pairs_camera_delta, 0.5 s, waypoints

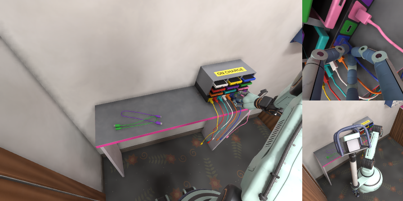R 532 -7 854, -18 -13 97, 19 97 17, 3, tips 0 -16 148, 5 2 145, -6 2 144. Base. Head -15 50. Camera 1524, 0 -64 -77

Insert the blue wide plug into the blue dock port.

position x=-1 y=-4 z=+3 rotation rx=+0.0 ry=-0.3 rz=-0.4 grip=+4 thumb thumb_x=+0 thumb_y=+1 thumb_z=+0 index index_x=-13 index_y=-8 index_z=-9 middle middle_x=+14 middle_y=-6 middle_z=-10
